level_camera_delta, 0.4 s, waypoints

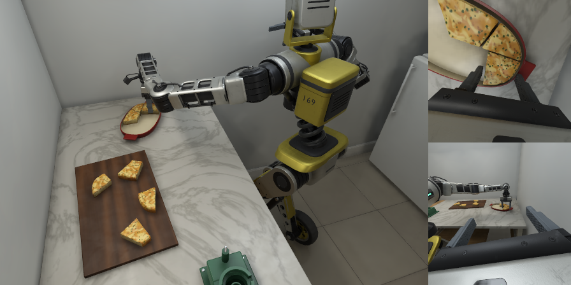R 277 472 1296, -93 7 -37, -37 -17 91, 110. L -276 727 1142, 0 100 0, -3 0 100, 71. Base. Camera 760, 0 64 77, 100 0 0

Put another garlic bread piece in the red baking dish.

L500488499500501499499
